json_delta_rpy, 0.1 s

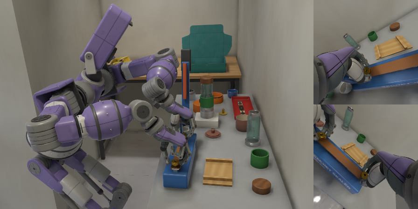R 546 -265 101, -1 0 -100, 95 32 -1, 28, tips 15 25 125, 24 68 126, 6 67 125, -10 41 57. L 524 -65 100, 0 0 -100, -92 -38 0, 26, tips 15 -26 124, 24 -67 125, 6 -66 125, -10 -41 56. Base. Camera 827 -1175 682, -32 87 -37, 95 32 -6

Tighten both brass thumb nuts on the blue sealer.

{"right": {"position": {"x": -0.4, "y": 0.1, "z": -0.2}, "rotation": {"roll": 0.0, "pitch": -0.1, "yaw": 9.9}, "grip": 0.30, "ring": {"ring_x": 0.0, "ring_y": -0.5, "ring_z": 1.3}}, "left": {"position": {"x": -0.1, "y": 0.3, "z": 0.1}, "rotation": {"roll": -0.2, "pitch": -0.1, "yaw": 10.0}, "grip": 0.28}}
